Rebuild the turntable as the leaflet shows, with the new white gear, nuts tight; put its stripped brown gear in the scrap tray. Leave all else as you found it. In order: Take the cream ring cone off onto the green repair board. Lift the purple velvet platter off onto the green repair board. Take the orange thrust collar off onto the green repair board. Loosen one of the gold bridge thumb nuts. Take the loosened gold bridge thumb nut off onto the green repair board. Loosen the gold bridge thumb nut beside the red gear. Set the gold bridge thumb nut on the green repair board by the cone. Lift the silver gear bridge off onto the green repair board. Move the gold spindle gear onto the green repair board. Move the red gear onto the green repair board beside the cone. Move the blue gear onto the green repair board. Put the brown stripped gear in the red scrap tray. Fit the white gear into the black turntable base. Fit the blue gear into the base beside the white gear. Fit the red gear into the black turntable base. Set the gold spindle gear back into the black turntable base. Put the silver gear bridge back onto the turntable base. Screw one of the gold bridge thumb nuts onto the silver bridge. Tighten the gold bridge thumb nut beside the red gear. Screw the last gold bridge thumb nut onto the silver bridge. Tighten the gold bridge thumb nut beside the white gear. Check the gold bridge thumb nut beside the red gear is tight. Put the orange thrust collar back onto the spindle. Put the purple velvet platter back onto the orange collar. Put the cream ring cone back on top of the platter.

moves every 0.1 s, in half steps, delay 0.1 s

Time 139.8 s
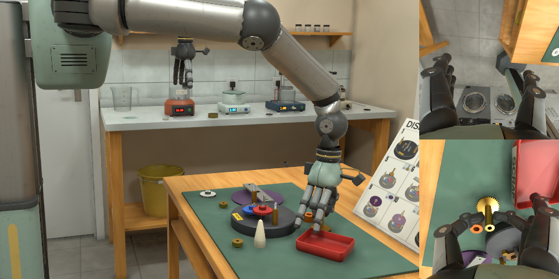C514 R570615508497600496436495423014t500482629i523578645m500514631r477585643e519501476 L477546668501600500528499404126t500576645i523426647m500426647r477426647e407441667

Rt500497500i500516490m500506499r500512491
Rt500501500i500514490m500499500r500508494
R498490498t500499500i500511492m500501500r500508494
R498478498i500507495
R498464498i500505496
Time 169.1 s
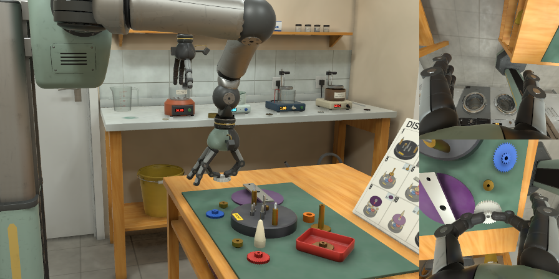C514 R509603552496600500404496473009t500485628i523578645m500511630r477588641e519498490 L477546668501600500528499404126t500576645i523426647m500426647r477426647e408441667

R544468425
R546476425
R548486420
R544496423
R539510433
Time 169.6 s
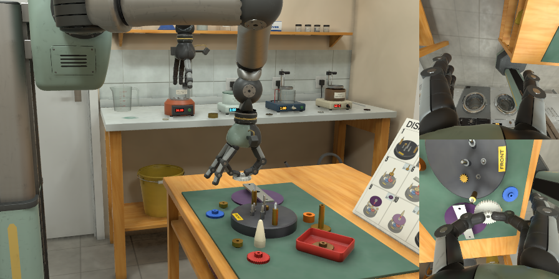C514 R522597532496600500404496473009t500485628i523578645m500511630r477588641e519491469 L476546668501600500528499404126t500576645i523426647m500426647r477426647e407442666

R531524448498500500500e497504474
R519538468
R508542481
R501534492
R500520496
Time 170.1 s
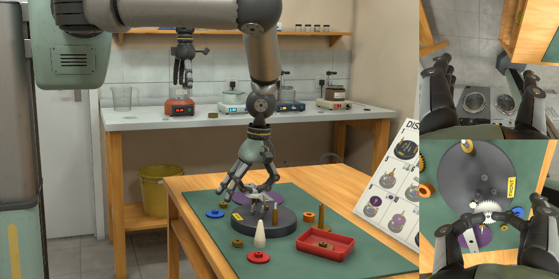C514 R528605522495600499404495473009t500485628i523578645m500511630r477588641e518493462 L477547668501600500528499404126t500576645i523426647m500426647r477426647e407441667

R498508498
hold
hold
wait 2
R498504498
R498510500
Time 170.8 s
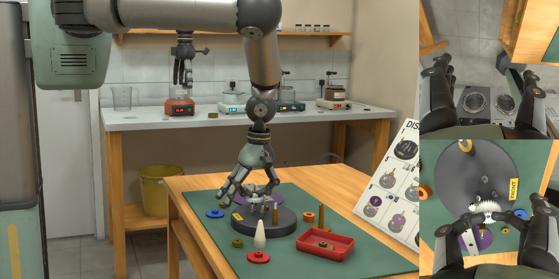C514 R528607522496600499404495473009t500485628i523578645m500511630r477588641e518495463 L477547668501600500528499404126t500576645i523426647m500426647r477426647e407441666

R498512500
R498510500
R498506498
R498504496502500500500
R498506496
